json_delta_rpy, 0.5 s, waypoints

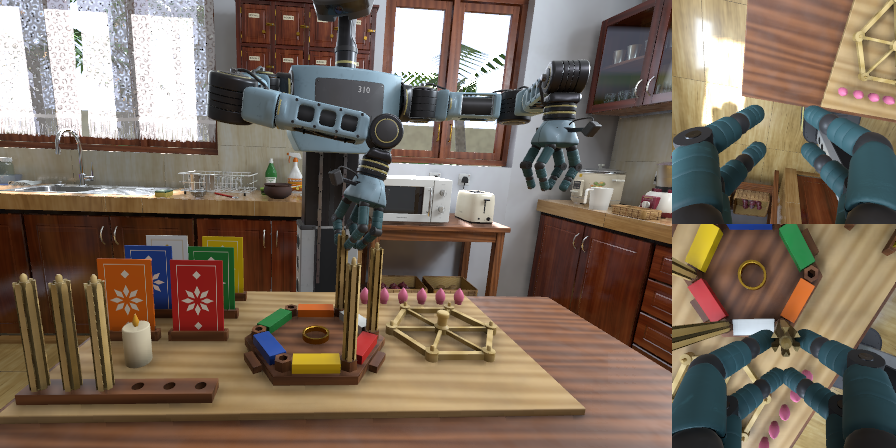R 441 -72 179, 6 -26 -96, -94 -34 3, 15, tips 19 -15 131, 19 17 131, -19 5 128, -19 -6 128. L 445 373 303, 0 0 -100, 0 -100 0, 32, tips 19 24 131, 19 -24 131, -19 -24 131, -19 24 131. Base. Camera 1060 -259 347, -95 24 -20, 23 97 4

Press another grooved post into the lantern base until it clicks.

{"right": {"position": {"x": -0.4, "y": 0.4, "z": -15.9}, "grip": 0.00, "thumb": {"thumb_x": 0.0, "thumb_y": 29.1, "thumb_z": -17.0}, "index": {"index_x": 0.0, "index_y": -43.4, "index_z": -33.1}, "middle": {"middle_x": 0.0, "middle_y": -32.2, "middle_z": -27.1}, "ring": {"ring_x": 0.0, "ring_y": 33.4, "ring_z": -26.2}}, "left": {"position": {"x": -0.3, "y": 0.0, "z": 0.1}, "thumb": {"thumb_x": 0.0, "thumb_y": 0.2, "thumb_z": 0.0}, "index": {"index_x": 0.0, "index_y": -0.6, "index_z": 0.1}, "middle": {"middle_x": 0.0, "middle_y": -0.6, "middle_z": 0.0}, "ring": {"ring_x": 0.0, "ring_y": -0.3, "ring_z": 0.4}}, "base": {"forward": 0.0, "left": -0.1, "turn_left": 0.0}}
